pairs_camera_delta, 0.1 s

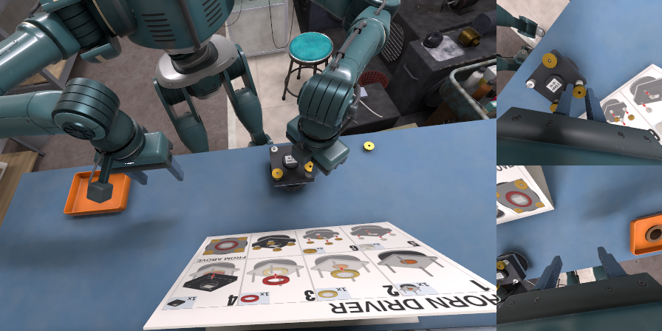R -179 22 492, 12 45 88, -99 11 8, 68. L 135 1 521, 13 44 89, 59 69 -43, 24. Base. Camera 587, -13 -44 -89

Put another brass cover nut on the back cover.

R: position x=+0 y=+0 z=+0 | L: position x=+0 y=+0 z=+0 rotation rx=-0.1 ry=-0.2 rz=-0.2 grip=-8 | base forward=+0 left=+0 turn_left=+0.0
